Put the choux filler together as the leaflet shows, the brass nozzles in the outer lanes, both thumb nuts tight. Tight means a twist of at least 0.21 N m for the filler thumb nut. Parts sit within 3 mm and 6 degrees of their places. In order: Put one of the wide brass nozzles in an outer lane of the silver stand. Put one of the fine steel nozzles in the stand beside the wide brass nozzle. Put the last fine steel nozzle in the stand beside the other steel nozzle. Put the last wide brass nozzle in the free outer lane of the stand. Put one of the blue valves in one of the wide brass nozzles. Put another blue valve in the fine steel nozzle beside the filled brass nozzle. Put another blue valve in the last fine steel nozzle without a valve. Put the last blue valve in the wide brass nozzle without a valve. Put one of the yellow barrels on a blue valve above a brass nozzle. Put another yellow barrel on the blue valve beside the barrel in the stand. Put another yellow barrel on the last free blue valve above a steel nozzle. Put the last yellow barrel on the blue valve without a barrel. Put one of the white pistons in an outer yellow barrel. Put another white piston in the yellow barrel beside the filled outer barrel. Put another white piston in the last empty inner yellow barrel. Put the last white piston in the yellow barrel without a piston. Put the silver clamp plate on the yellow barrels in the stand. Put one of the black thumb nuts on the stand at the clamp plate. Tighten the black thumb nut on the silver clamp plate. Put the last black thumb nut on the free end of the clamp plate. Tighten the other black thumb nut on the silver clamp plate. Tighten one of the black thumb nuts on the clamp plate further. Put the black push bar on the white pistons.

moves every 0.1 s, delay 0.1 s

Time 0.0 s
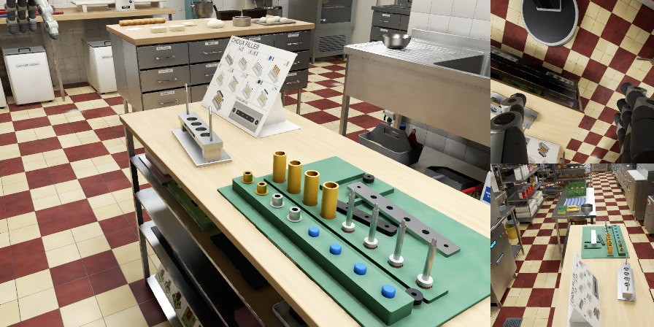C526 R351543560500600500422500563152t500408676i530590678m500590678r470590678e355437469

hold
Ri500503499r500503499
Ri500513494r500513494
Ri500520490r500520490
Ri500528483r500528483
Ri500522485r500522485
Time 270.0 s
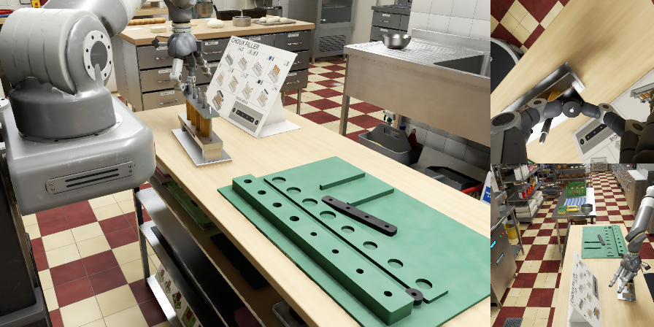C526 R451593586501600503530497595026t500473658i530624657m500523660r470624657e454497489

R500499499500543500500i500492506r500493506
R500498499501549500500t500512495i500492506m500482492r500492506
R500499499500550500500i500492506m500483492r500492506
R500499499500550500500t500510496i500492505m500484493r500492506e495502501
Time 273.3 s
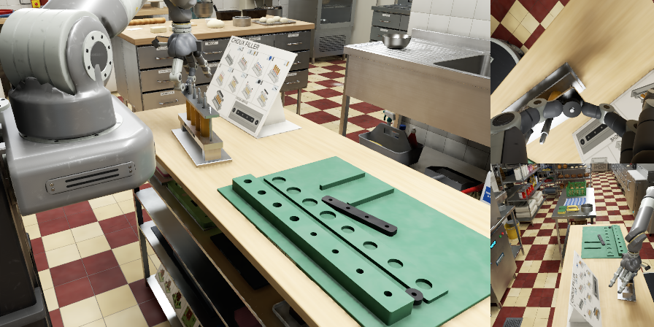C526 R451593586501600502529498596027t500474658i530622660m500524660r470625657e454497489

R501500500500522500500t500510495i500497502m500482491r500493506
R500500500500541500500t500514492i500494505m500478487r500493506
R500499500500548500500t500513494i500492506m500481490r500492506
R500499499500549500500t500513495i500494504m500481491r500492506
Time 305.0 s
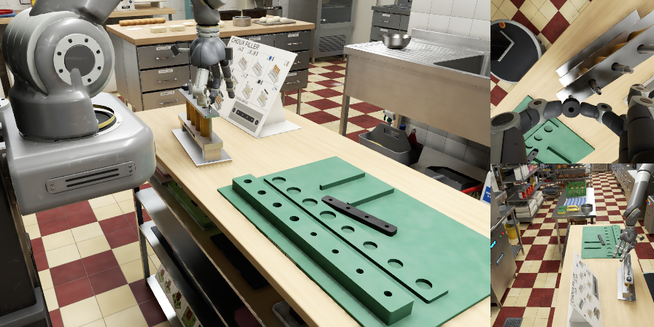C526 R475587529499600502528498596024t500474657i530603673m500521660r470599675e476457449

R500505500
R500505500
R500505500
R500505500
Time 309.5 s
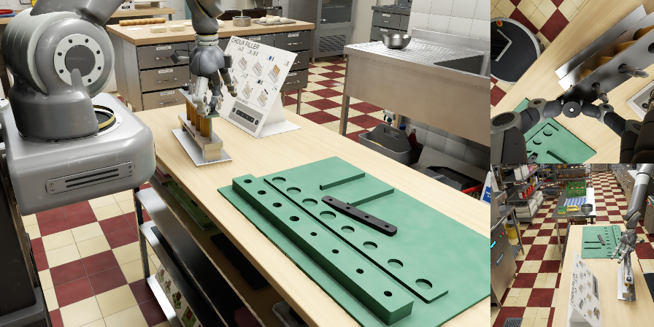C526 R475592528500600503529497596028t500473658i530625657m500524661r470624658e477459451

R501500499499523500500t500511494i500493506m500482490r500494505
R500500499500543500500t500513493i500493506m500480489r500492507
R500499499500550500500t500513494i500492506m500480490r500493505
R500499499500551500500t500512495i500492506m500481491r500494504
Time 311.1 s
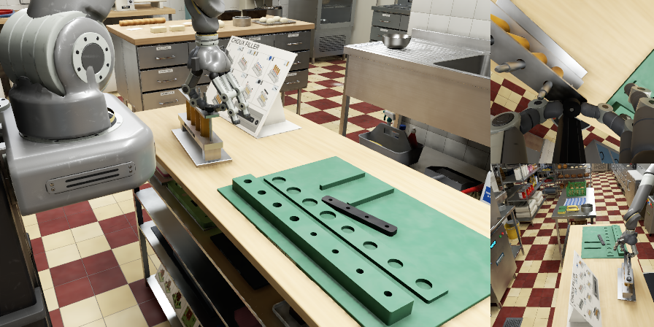C526 R475592528502600499588498452025t500474657i530596676m500522660r470598675e461456458

R500500500500467500500t500497500m500502500
R500500500500451500500t500496500m500503500
R500500500501446500500
R499500500501446500500t500499500i500506496r500505497
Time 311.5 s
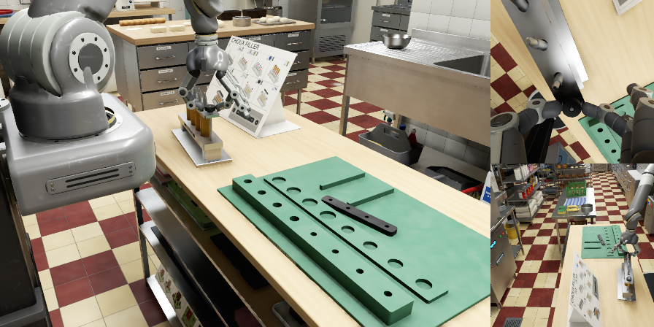C526 R475593528502600500600498505031t500471658i530599675m500525660r470601674e464456456

R500500500500447500500i500515491m500501500r500514491
R500500501500448500500i500516490r500515490
R500500501500448501500i500517489m500501500r500515490e522506493
R500500500499450501500i500512491r500511491
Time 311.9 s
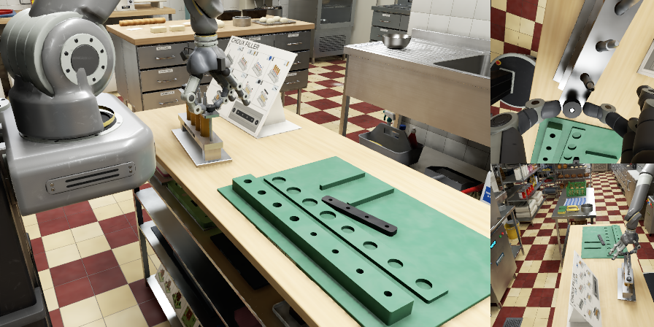C526 R475593528502600502563497577033t500471658i530613666m500526660r470614666e471457454

R501500500500467500500i500508493r500508493
R500500500500488500500i500505496
hold
Rr500502499
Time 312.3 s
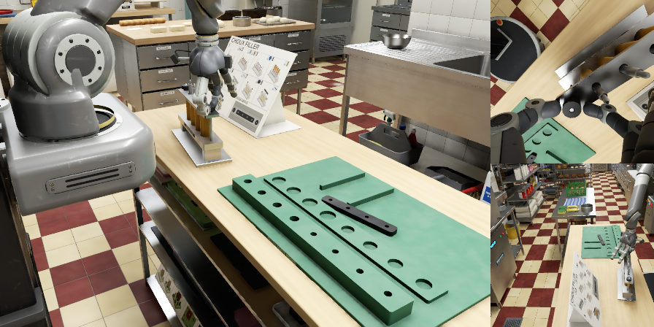C526 R475593528500600502528498596033t500471658i530624658m500527660r470623658e477459452

Rt500503500m500497500
R500499500t500505500m500495500
R500499500501501500500m500495500
Rt500504500m500496500
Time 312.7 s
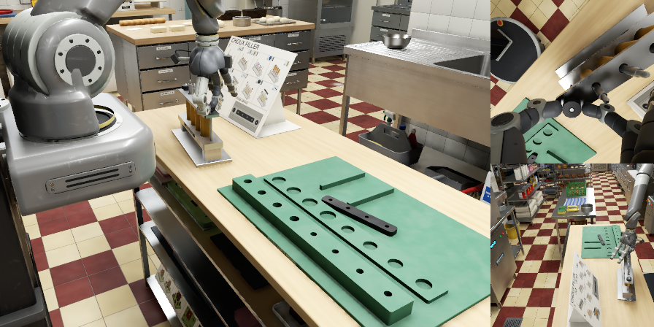C526 R475592528500600502528498596027t500473658i530624657m500524660r470625657e477459452

R500500500500502500500t500501499m500496498r500499501
R500500500500519500500t500506497i500496503m500488494r500496503
R500500500500539500500t500510494i500493506m500481489r500492507
R500500500500549500500i500493506m500483491
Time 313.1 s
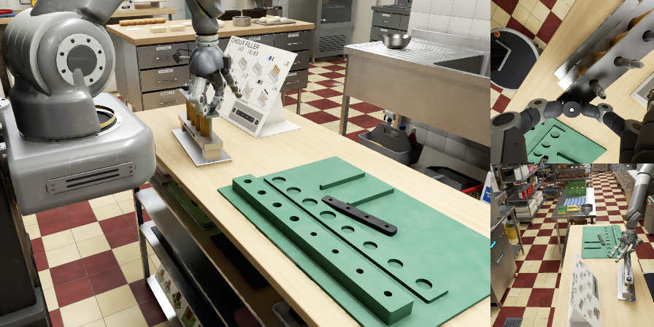C526 R475593528501600503548497587024t500475657i530622659m500522660r470622659e476458452

R500499500500552500500t500510496i500492506m500483492r500492506
R500498499500552500500t500509497i500492506m500485494r500492506e485497505
R500499499500552500500t500508497i500492506m500486494r500492506
R500499499500553500500t500507497i500492505m500487494r500492505
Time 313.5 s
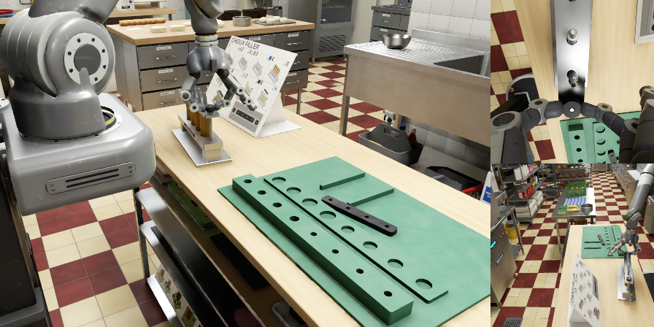C526 R475593528502600501597498525023t500475657i530613666m500521660r470613667e468457455

R500499499500554500500t500506497i500492505m500489495
R500499499500547500500t500505498m500490496r500497502
R500499499500526500500i500493504m500491496r500495503
Rt500505498r500495503
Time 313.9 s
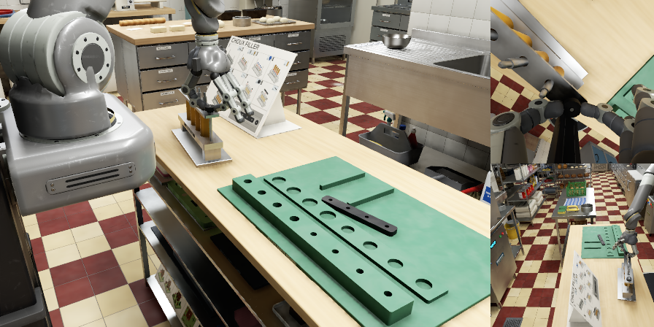C526 R475593528502600499589498454023t500475658i530605672m500521660r470607671e461456457

Rm500492496r500497501
Rt500505498i500497501r500498501
Rr500498501
Ri500498501r500496502
Ri500496501r500497501
hold
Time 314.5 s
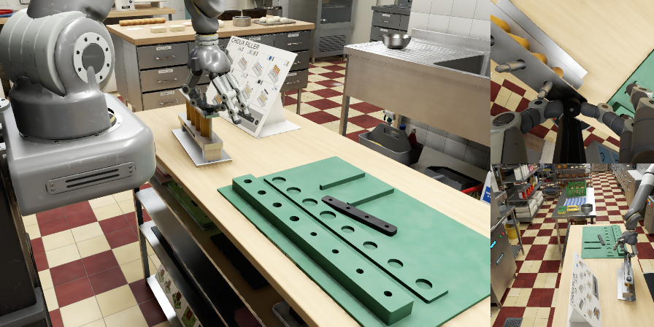C526 R475592528502600499588498452024t500475658i530598675m500522660r470599675e461456458

Ri500497501r500498501
Rr500497501
hold
Rt500504498m500493497
Rt500502499m500497499r500501500
Rt500499500m500501500r500502499
R499499499500484500500t500498500m500502500
R499499499500461499500t500497500m500503500
R500500500500449500500t500496500m500503500
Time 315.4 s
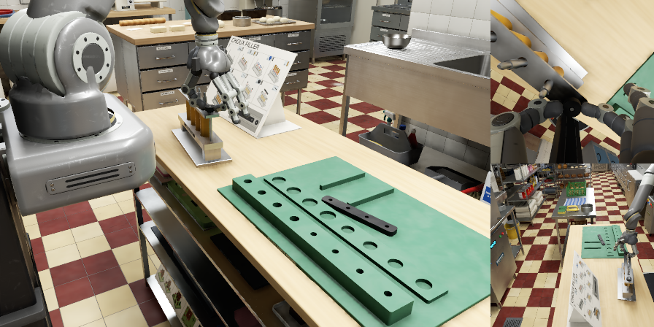C526 R475592528502600499592498461027t500474658i530594676m500524661r470597675e461456457

R500500501500446500500e520503493
R500500501500446500500t500498500
R500500500500447500500i500515492r500513493
R500500500500448500500i500520489r500517490
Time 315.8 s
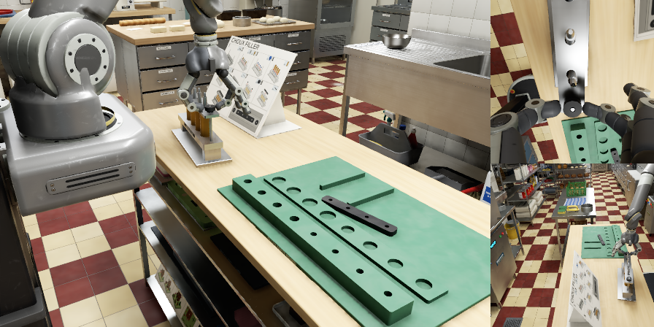C526 R475592528502600501591497541033t500470658i530594676m500526661r470597675e469457454

R500500500500449500500t500501500i500522487r500516490
R500500500500454500500t500501500i500517488r500515490
R500500500500473500500i500511491r500511492
R500500500500492500500r500508493
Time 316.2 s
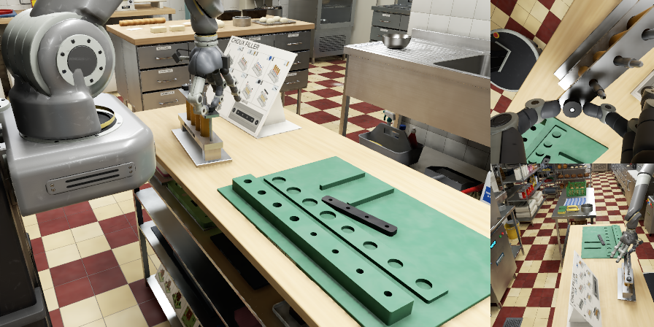C526 R475592528501600503535497593033t500471658i530618663m500526661r470616664e476458452

hold
Ri500502498r500505496
Rt500505500m500494499r500505495
R500500500499500501500
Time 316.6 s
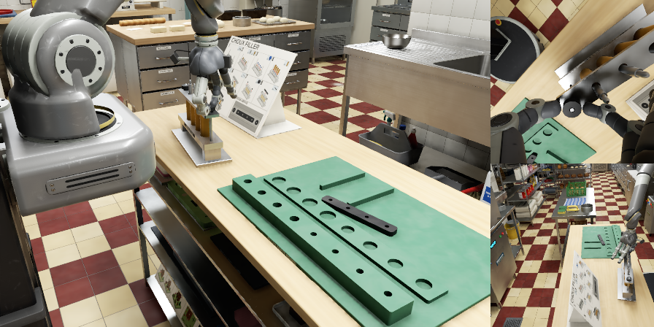C526 R475592528501600503528497596032t500471658i530624658m500526661r470620662e476459452

R500500501
Rt500499500m500499499r500504496
R500500500500506500500t500504498i500496503m500491496r500503498
R500500500500525500500t500510495i500493506m500483491r500499501
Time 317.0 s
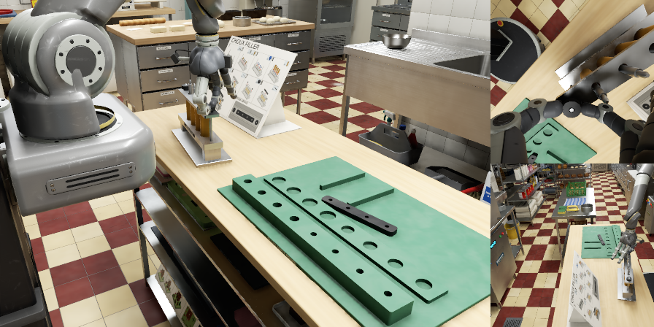C526 R475592528500600502528498596026t500474658i530624657m500523660r470620661e477459452

R501500500500544500500t500512494i500492506m500480490r500495504e488496505
R500500500500551500500t500510495i500492506m500483491r500491507
R500499499500551499500t500510496i500492506m500484493r500491507
R500499499500552499500t500509497i500492505m500486494r500493505
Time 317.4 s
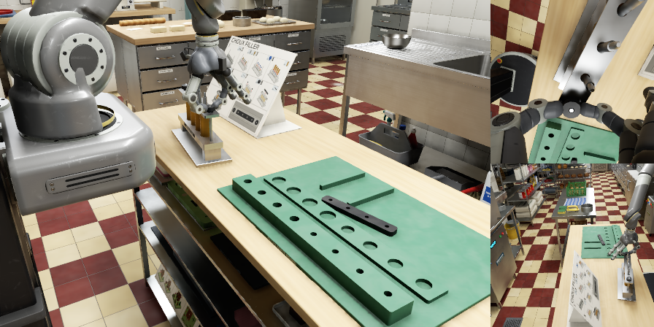C526 R475593529501600501576498565023t500475657i530616663m500521659r470616664e472458454

R500499499500553500500t500508497i500492505m500487494r500495504
R500499499500553500500t500507497i500492505m500487495
R500500499500554500500i500493504m500489495e486499506
R500500499500541500500t500506498i500493504m500490496
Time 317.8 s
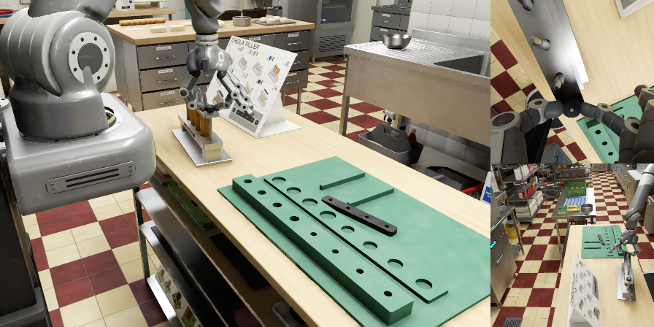C526 R475593528502600500599498488023t500475657i530607669m500521660r470609670e464456457

R500500499500519500500t500505498i500493504m500491496
Ri500494503
Rt500505498i500494503
Rm500492497
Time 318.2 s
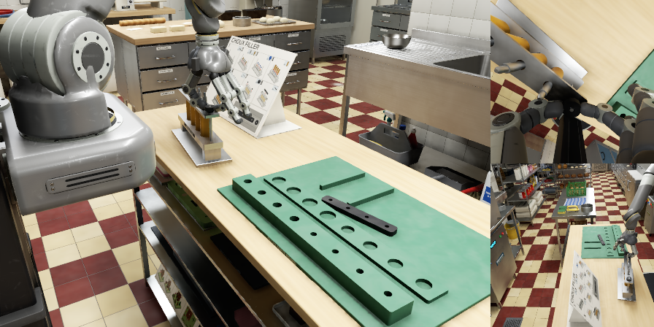C526 R475593528501600499588498452024t500475658i530599674m500521660r470606672e461456458

Rt500502499i500499501m500496498r500501499
R499500500500500500500t500500499i500503499m500499500r500501500
R499500500500488500500t500498500m500501500r500501500
R499500500500465500500t500497500m500502500
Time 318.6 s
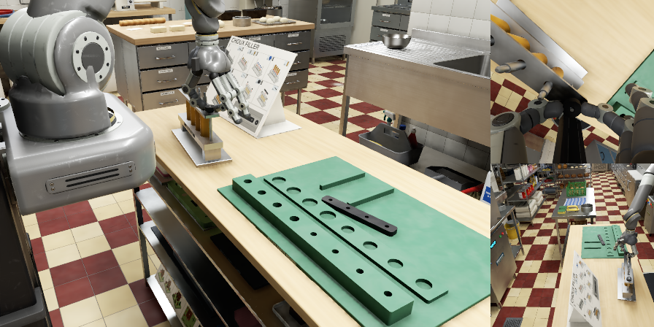C526 R475593528501600499589498454026t500474657i530597675m500523660r470605672e461456458

R500500500500450500500t500496500m500503500
R500500501500446500500
R500500501500446500500t500498500m500502499
R500500500501447500500i500511494r500508494e520504492
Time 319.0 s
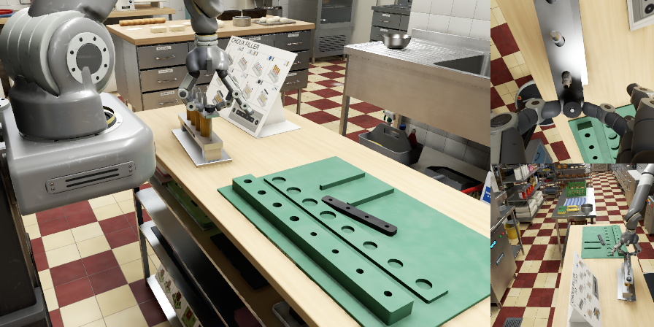C526 R475593529502600500596498528032t500471657i530599674m500526660r470605672e466457456

R500500499501448501500i500516490m500501500r500507495
R501500500500449501500i500518489r500513490
R500500501500451500500i500515489r500512491
R500500501500469500500t500501501i500510492
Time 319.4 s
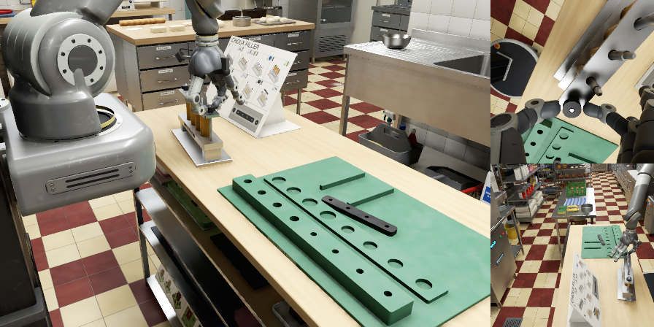C526 R475593529501600502545498589034t500470657i530616664m500527660r470610669e475459453

R500500499500490500500i500505495r500506495
Rr500511491
Ri500505496
Rt500503500i500506495m500496500r500509492
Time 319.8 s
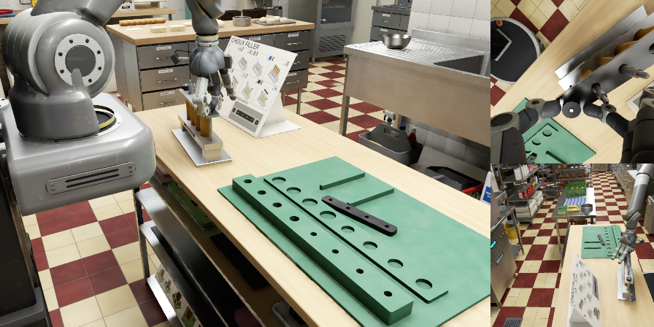C526 R475593529500600503528497596033t500471658i530619662m500527660r470618663e477459452

Rt500505500m500495500
Rm500495500
Rt500500499m500498499
R501500500500503500500t500505497i500498502m500491495r500501499
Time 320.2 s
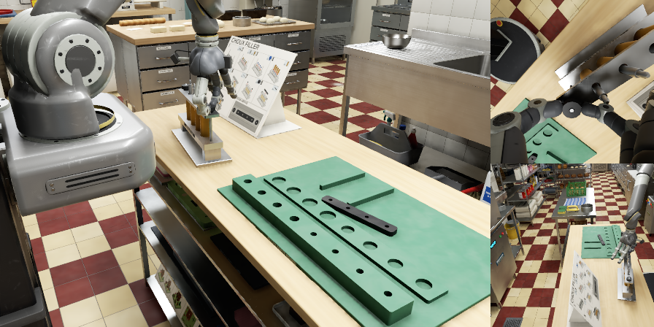C526 R475593528500600503528498596027t500474659i530624658m500523660r470621660e477459452

R501500500499521500500t500510494i500494505m500483490r500498502
R500499500499541500500t500512494i500490508m500481490r500494505
R500499499500550499500t500513494m500481491r500492506
R500498499500552499500t500512495i500492506m500483492r500492506
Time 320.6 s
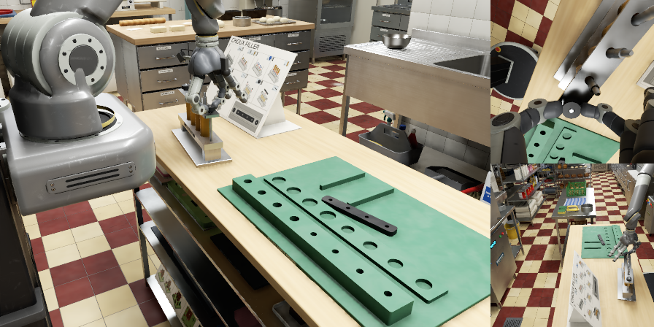C526 R475593529501600501566498575024t500474657i530617663m500521659r470617664e474459453

R500498499500552500500t500511496i500492505m500484493r500494504e486496504
R500499499501552500500t500510496i500492505m500484493r500495503
R500499499500553499500t500508496i500492505m500486494r500495503
R500499499500554499500t500507497i500492505m500488495r500494503
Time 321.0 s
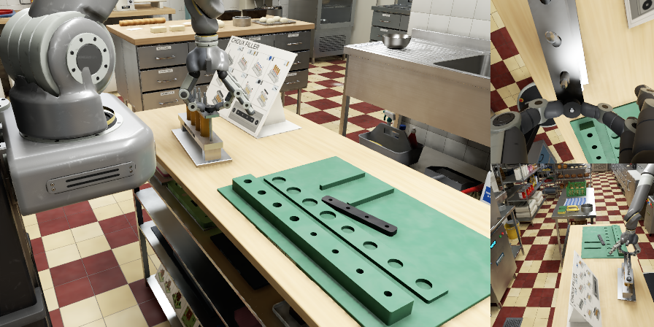C526 R475593528502600500600498503023t500475658i530608670m500522659r470608670e467457456

R500499499500546500500t500506497i500492505m500489495r500494504
R500499499500523500500i500494503r500494503
Rm500490495r500495503
Rt500506497i500498501r500498501
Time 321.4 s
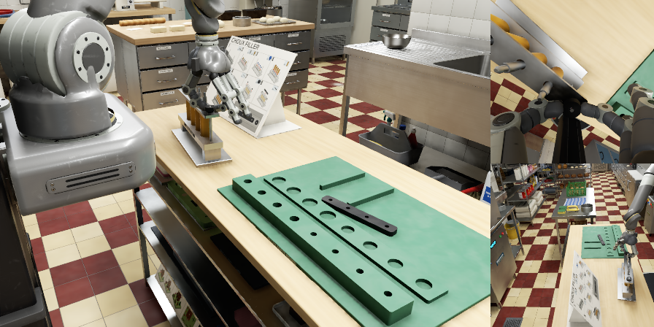C526 R475593528502600498588498452024t500475658i530599675m500522660r470601674e461456458

Ri500497501m500490496r500498501
R500499499500500500500t500503499i500498501m500494498r500499500
R500499499500501500500t500501500i500501500m500499500r500500499
R500499499500492500500t500499500i500502499m500501500r500501499
R500500499500470500500t500498500m500502500
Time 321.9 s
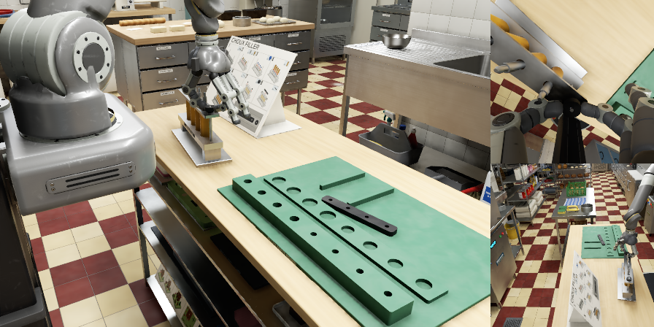C526 R475593528502600498588497452025t500474658i530597676m500522660r470599675e460456458

R500500500501452500500t500496499m500503499r500501500e517501493
R500500500501446500500
R500500500500446500500
R499500501499447500500t500499500i500510495m500502500r500509495
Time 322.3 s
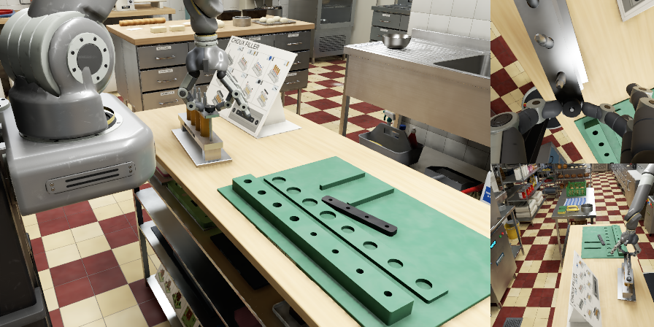C526 R475593528503600501599497514031t500471658i530598675m500525660r470601674e466456456

R500500501499448501500i500516490r500516490
R501500500500449501500i500516490r500516490
R501500500500449501500i500514490r500513491
R499500500500464500500t500501500i500512491r500509493
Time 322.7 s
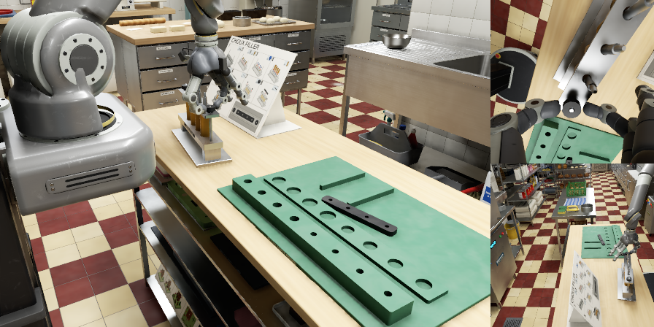C526 R475593529501600502557498582034t500470657i530612667m500527660r470614666e474458453

Ri500508493
R500500500500498500500i500505496r500505496
Ri500502498
Ri500505496
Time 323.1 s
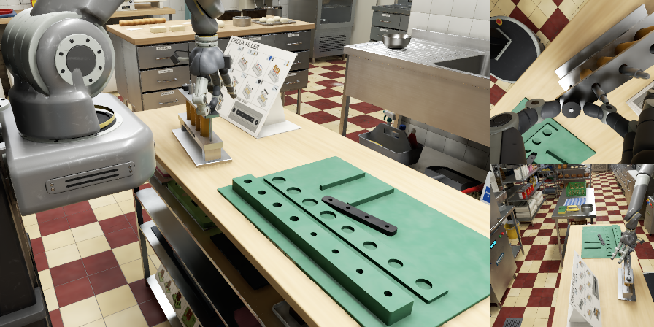C526 R475593529501600502527498596033t500471657i530621660m500527660r470622659e476459452

Ri500504497
Ri500502498
hold
hold
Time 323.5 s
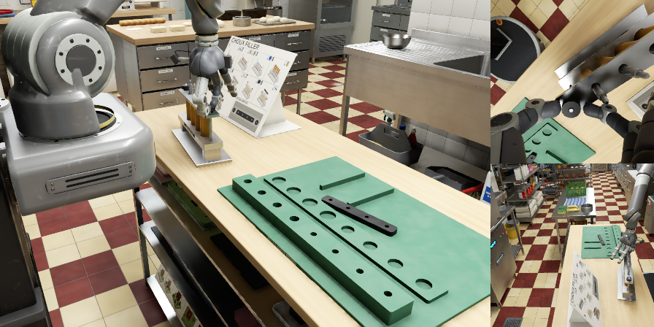C526 R475593529501600502528498596033t500471657i530625657m500527660r470624657e476459452

Ri500502498
hold
R500500500
hold
Rt500505500i500502498m500495500
hold
R500501499500501500500t500499500
Rt500499500m500499500
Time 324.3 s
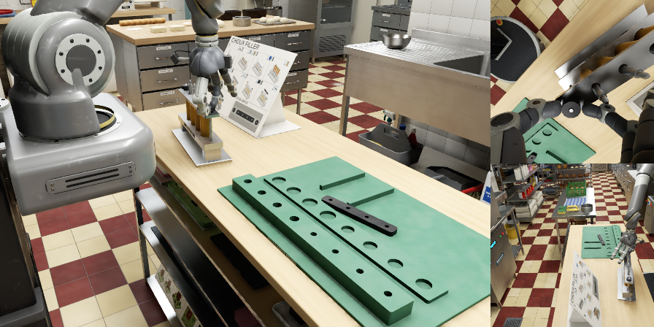C526 R475593529501600502528498596028t500473658i530622659m500524660r470624657e476459452

R500500500500507500500t500506497i500500499m500490495r500497503e502501499
R501500500500527500500t500513494i500497503m500481490r500493506
R501500499500545500500t500515493i500494505m500478488r500493506
R500499499500551500500t500512494i500493505m500481490r500492506
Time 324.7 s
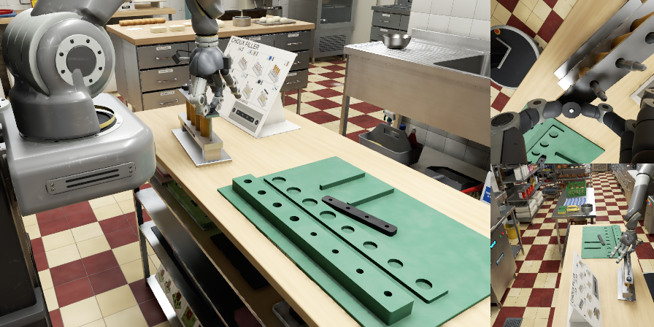C526 R475593529501600502546498589025t500474657i530619662m500522659r470622659e476459453

R500499499500551500500t500512495i500492506m500481491r500492506
R500499499500552500500t500511496m500482492r500492506
R500499499500553500500t500510496i500493504m500484493r500492505
R500499499500554499500t500509496i500497502m500485493r500492505
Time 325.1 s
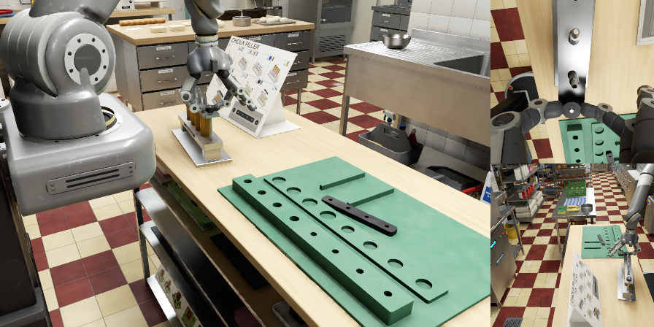C526 R475593528502600500596498528023t500475657i530611668m500521659r470612667e468457456

R500499499500554499500i500497502m500486494r500493504
R500499499501538500500t500507497i500495503m500487495r500493504
R500499499501516500500i500497502m500488495r500494503
Rr500495503
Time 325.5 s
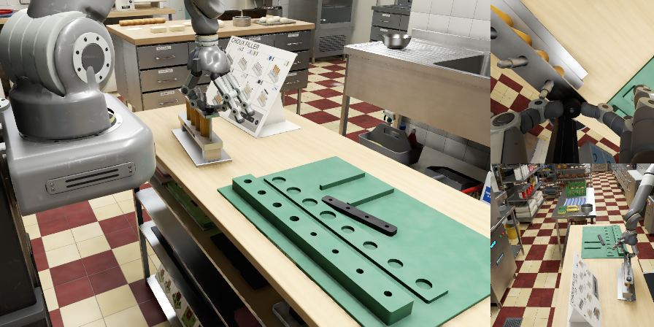C526 R475593528502600499589498455024t500475657i530606671m500522660r470604672e461456458

Rt500507497i500499500m500489495r500496502
Rt500506497i500499500m500490495r500497501
Rt500503499i500501500m500495498r500499500
R500500499500500500500t500499500m500499500r500502499
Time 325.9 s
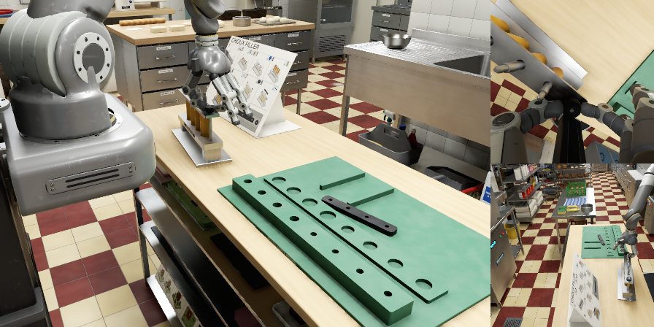C526 R475593528502600499588498452024t500475658i530603673m500522660r470597675e460456458

R499500499500486500500t500498500m500501500r500503499
R499500500500463500500t500497500m500503500e514501495
R500500500500449500500t500497500m500503500
R500500501500446500500
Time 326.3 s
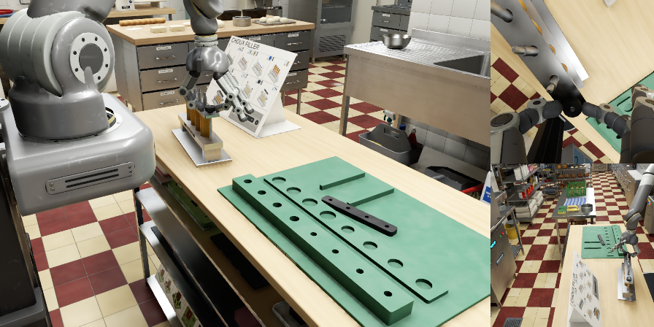C526 R475593528502600500599498488029t500472658i530605672m500525660r470600674e463456457

R500500501500446500500i500506496r500508495
R500500500500447500500i500508494m500501500r500514491
R500500500500448500500i500508494r500516490
R500500500500448500500i500509493r500515489
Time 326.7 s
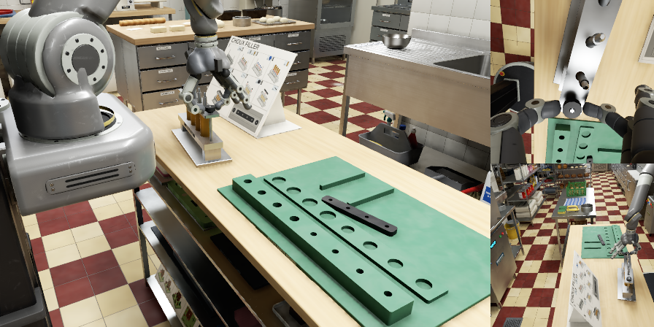C526 R475593528502600502575497566033t500471658i530610668m500526660r470609669e470457454

R500500500500453500500i500512490r500511491e520507494
R500500500500471501500i500510492
R501500500i500507494r500508493
hold
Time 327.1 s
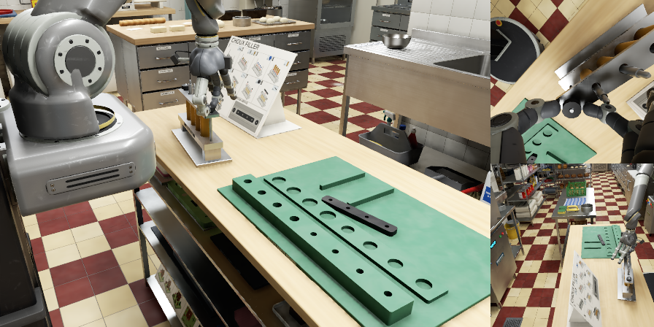C526 R475593528500600503528497596033t500470658i530622659m500527660r470619662e478460452

Rr500505496
Rt500505500i500501499m500496500r500502498
R500499500500500499500m500495500
Rt500505500m500495500
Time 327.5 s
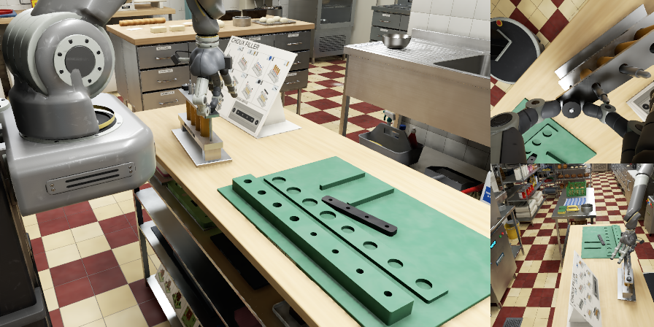C526 R475593529500600503528497596030t500472658i530624657m500525660r470624657e478460452

R500499500500501499500t500499500m500499500
R500500500500505500500t500504498i500497503m500492496r500496503
R500500500500523500500t500509495i500493506m500484491r500493506
R500500500500542500500t500512494i500493506m500481490r500493506
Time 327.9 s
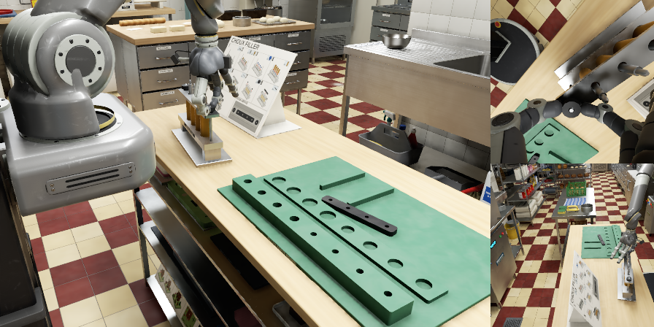C526 R475593529501600502536497593025t500474658i530624658m500522660r470623659e477459452

R500499499500550500500t500510495i500492506m500484492r500492506
R500498499500551500500t500511496i500492506m500484493r500492506
R500499499500552500500t500509496i500492506m500485493r500492506
R500499499501553499500i500492505m500486494r500492505
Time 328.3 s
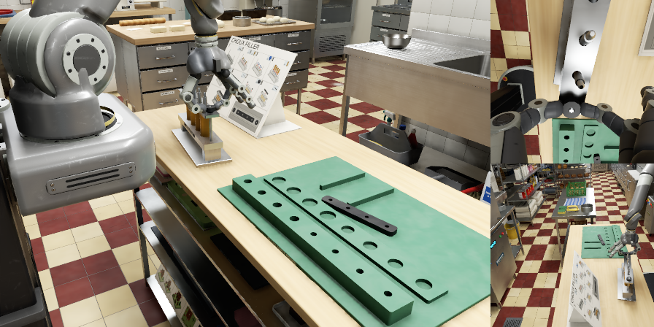C526 R475593528502600500591498541023t500475657i530614666m500521659r470613666e470458455

R500499499501553499500t500507497i500492505m500488495r500492505
R500499499500554500500t500506497i500492505m500489495r500492505
R500499499500544500500t500505498i500492505m500490496r500492505e490499504
R499499500500521500500i500492504m500491496r500493504
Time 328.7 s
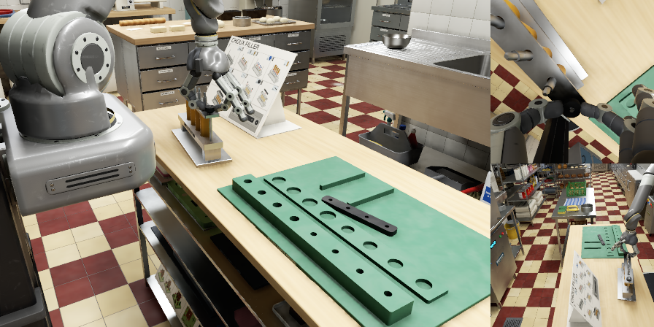C526 R475593528502600499592497462023t500475657i530604672m500521660r470604672e462456458

hold
Rt500505498m500492497
Rt500504498i500496501r500498501
Rt500502499i500498501m500495498r500499500
R500500499500501500500t500501500i500501500m500499500r500501500
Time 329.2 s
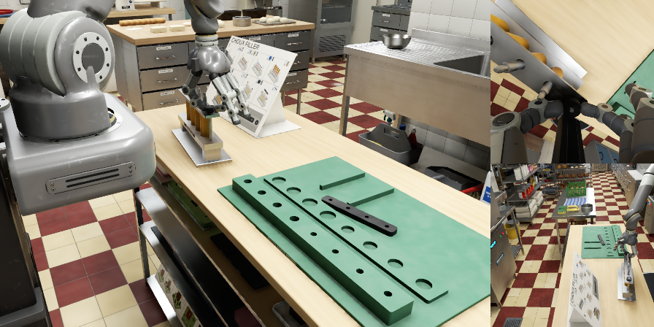C526 R475593528502600498588497453024t500475658i530596676m500522660r470598675e461456458

R500500500500491500500t500499500m500501500
R499500500500468500500t500497500m500502500
R500500500500451500500t500496500m500503500
R500500500500445500500t500496500m500502499r500499500
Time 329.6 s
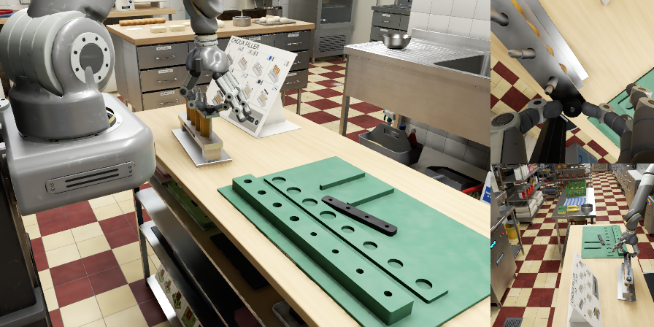C526 R475593528503600499599497483029t500473658i530598675m500525661r470600675e463456457

R500500500500445500500t500498500m500502499
R500500500500447500500i500512493r500511493
R500500500500448500500i500517490r500515491e520505493
R500500500499448500500i500516490r500516490
